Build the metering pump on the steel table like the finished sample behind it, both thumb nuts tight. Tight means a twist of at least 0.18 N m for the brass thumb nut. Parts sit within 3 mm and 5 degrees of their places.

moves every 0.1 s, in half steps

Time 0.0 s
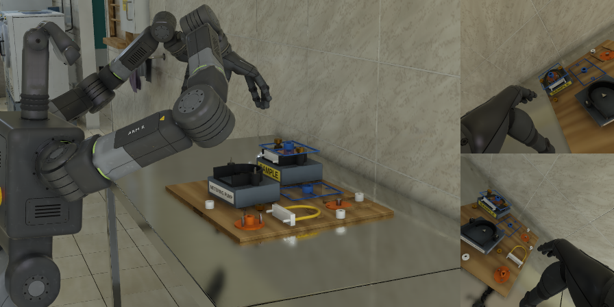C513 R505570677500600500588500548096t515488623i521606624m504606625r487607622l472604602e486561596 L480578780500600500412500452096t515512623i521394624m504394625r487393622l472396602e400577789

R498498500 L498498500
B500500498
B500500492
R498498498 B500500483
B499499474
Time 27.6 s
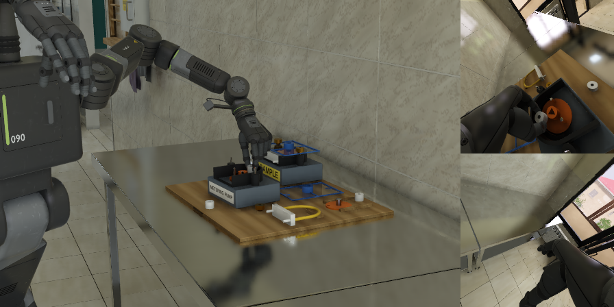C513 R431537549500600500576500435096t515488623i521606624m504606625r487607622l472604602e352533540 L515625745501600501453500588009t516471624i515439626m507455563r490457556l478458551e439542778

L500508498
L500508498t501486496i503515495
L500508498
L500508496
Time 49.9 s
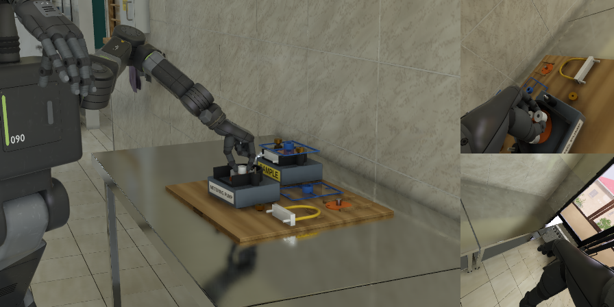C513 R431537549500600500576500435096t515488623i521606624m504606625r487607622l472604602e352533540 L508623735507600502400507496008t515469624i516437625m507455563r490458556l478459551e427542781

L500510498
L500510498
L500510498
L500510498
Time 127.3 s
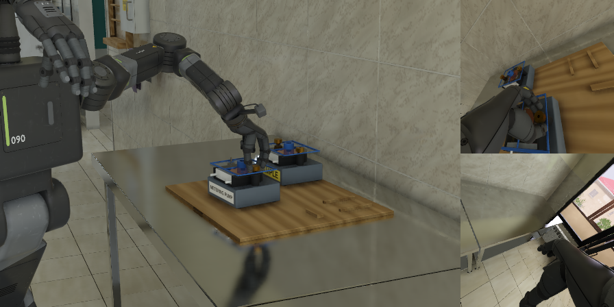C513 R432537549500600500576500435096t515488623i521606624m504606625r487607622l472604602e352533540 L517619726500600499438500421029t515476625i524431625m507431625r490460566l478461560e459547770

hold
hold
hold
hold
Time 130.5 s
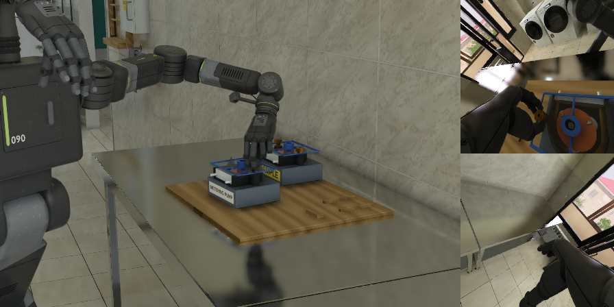C513 R431537549500600500576500435096t515488623i521606624m504606625r487607622l472604602e352533540 L517620727501600500545499589018t515468624i524436625m506435625r490457556l478459551e458555771

L500496496502610502500t499492498i499505499
L500496496502610502500
L500496496502610500500
L500496498502596500500t499493498m500504499
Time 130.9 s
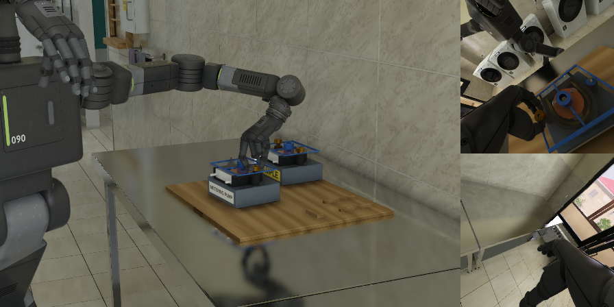C513 R431537549500600500576500435096t515488623i521606624m504606625r487607622l472604602e352534540 L517620727501600499594499535018t515469624i524436625m506435625r490457556l478459551e471560762

L500496498502560502500t499494498i499504499m500503499
Lt499495498
hold
hold
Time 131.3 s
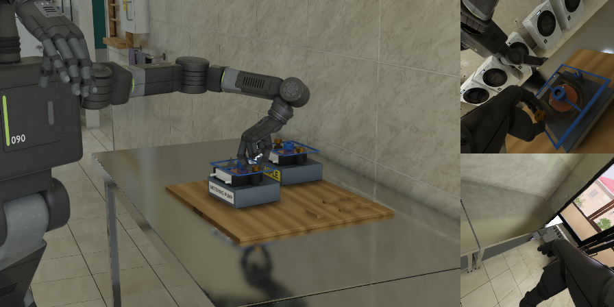C513 R431537549500600500576500435096t515488623i521606624m504606625r487607622l472604602e352534540 L517620727500600499598500518019t515469624i524436625m506435625r490457556l478459551e474561758

L498496498502486498500t499493498m500504498
L498496498502466498500t500497499i500502499m500502499
L498496500500432500500t500501500i500499500m500499500
L498496500500402500500
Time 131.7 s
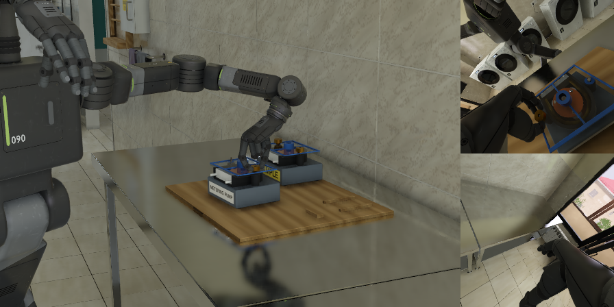C513 R431537549500600500576500435096t515488623i521606624m504606625r487607622l472604602e352533540 L517620727500600500587500549020t514470624i524434626m506434625r490457556l478459551e472560761

L498496500500384500500t500502500i500498500m500498500
L496498500500380498500t500503500i500498500m500497500e424474560
L496498502500378498500t501503500i500497500m500497500
L496498500498378498500
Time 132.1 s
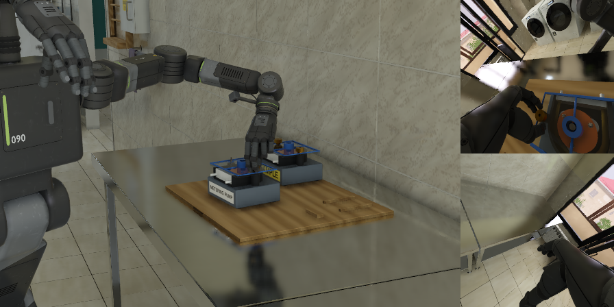C513 R431537549500600500576500435096t515488623i521606624m504606625r487607622l472604602e352533540 L517620727501600501533499594026t514472624i524432626m506431625r490457556l478459551e458555772

L494498500498380500500t501502500r500500503l500500502
L494498498498382500500r500501504l500501503
L496498498500394498500t500502501r500502507l501503504
L498498498500404498500l501502505e458426500
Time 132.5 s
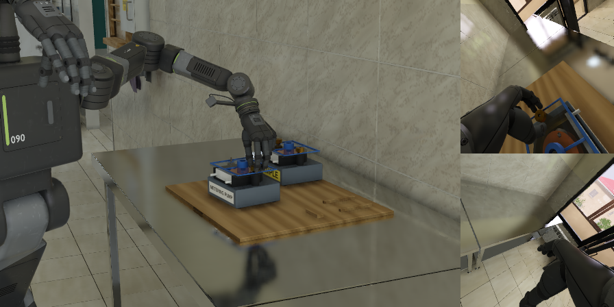C513 R431537549500600500576500435096t515488623i521606624m504606625r487607622l472604602e352533540 L517620728500600501448499585029t515475624i524431626m506431625r490459562l478461555e442546778

L498498498500418498500r500500503l500500503
L498498496500442500500r500500502l500499503
L500496496500460500500r500500502l500500502
L500498498500470500500
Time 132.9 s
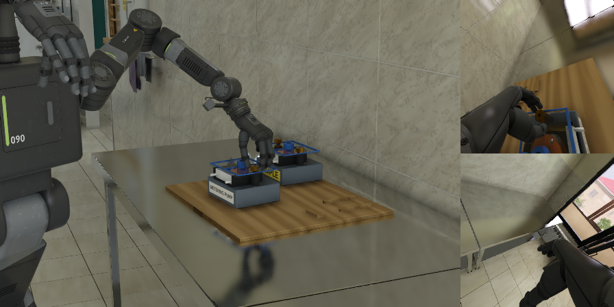C513 R431537549500600500576500435096t515488623i521606624m504606625r487607622l472604602e352533540 L516619728499600501421499561030t515476625i524431626m506431625r490459564l478460558e440531774

L500498498500472498500r500500502e516446470
L500498498500472498500l501500501e520446464
L498498496498472500500e520452464
L496498494498472502500
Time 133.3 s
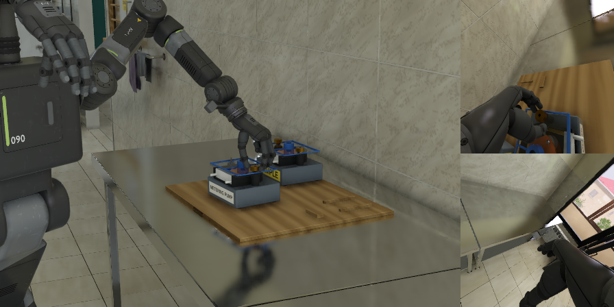C513 R431537549500600500576500435096t515488623i521606624m504606625r487607622l472604602e352534540 L516620727499600501410499543030t515476625i524431626m506431625r490459566l479461560e444520768

L498498494498472500500
L500498498500458500500
L500498498500436500500
L500496500502418500500
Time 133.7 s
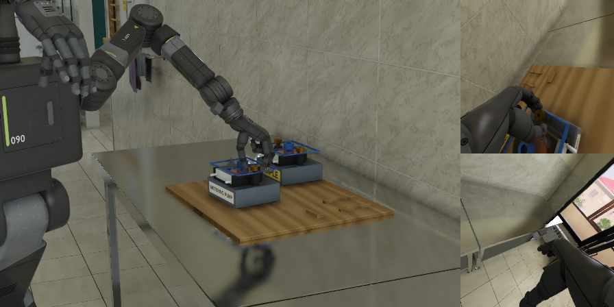C513 R431537549500600500576500435096t515488623i521606624m504606625r487607622l472604602e352534540 L516620727499600500402499517030t515476625i524431626m506431625r490459566l479461560e441528772

L502496498502402498500e538548504
L502498496502390498500
L502500494500382500500
L500500494500382500500
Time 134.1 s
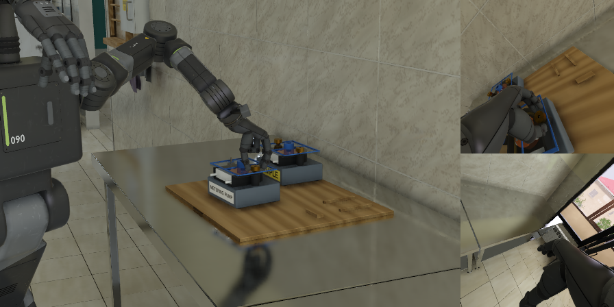C513 R431537549500600500576500435096t515488623i521606624m504606625r487607622l472604602e352534540 L517619727500600499421500439030t515476625i524431626m506431625r490459566l479461560e452539772

L498498496502416502500
L496500498502462502500
hold
hold
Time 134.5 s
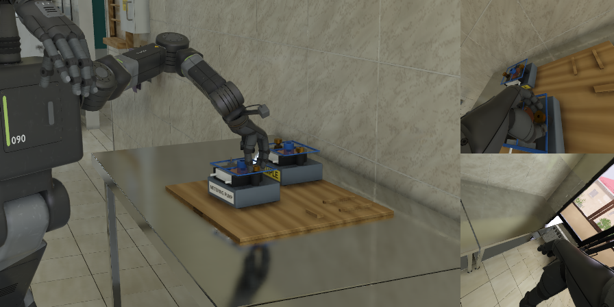C513 R431537549500600500576500435096t515488623i521606624m504606625r487607622l472604602e352534540 L517620727500600500440500420030t515476625i524431626m506431625r490459566l479461560e460546769

hold
L498498498
Lt500497500i499502500m500502500
L500498498500502500500t500494500i499506500m500505500
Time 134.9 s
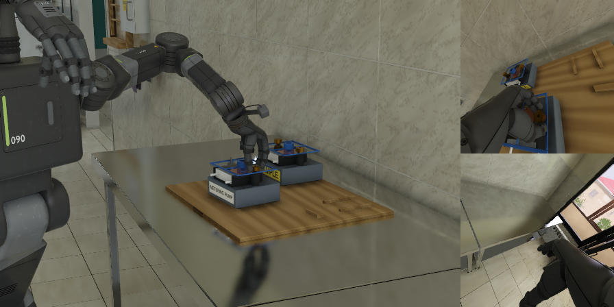C513 R431537549500600500576500435096t515488623i521606624m504606625r487607622l472604602e352534540 L516620727500600500440500420027t515474625i524432626m506432625r490459566l479461560e460547769

L498498500500506500500m500505500
L498498500500514500500t500496499i500502499m500501499
L498496500500524500500t501490497i500504498m500504498r500500498l500500498
L498496500500556500500t501489496i500505498m500505498r500500497
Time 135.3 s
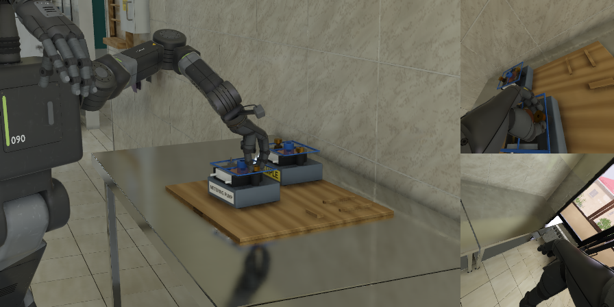C513 R431537549500600500576500435096t515488623i521606624m504606625r487607622l472604602e352534540 L517620727499600500430499429019t516470624i524436625m506435624r490459565l479461559e458544770

L498496500500592500500t501485496i499506499m500507498l501500497
L496496502500614500500t501478493i498509498m499509497r500500497
L496496502500618500500t501478492r500500497l501499497
L498496502500592498500t500481493i499509497
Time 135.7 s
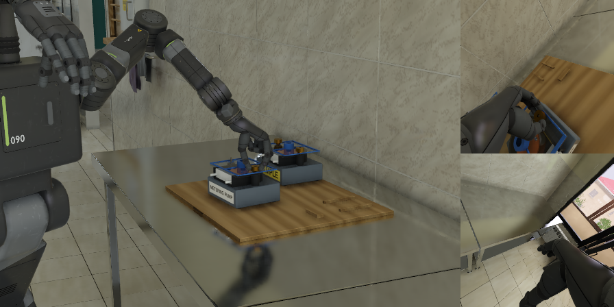C513 R431537549500600500576500435096t515488623i521606624m504606625r487607622l472604602e352533540 L516620727499600500400499495017t517468624i523436625m506436625r490459562l479460555e445531773

L500496502500558498500t499485495i499508498m500507498r500500497l500500498
L502496502500536500500t499488496i500506498m500506498l500500498
L500498502500528500500t498489497r500499497l500500498
L500498502500528500500t498491498i499504499m500505499r500499497l500499498
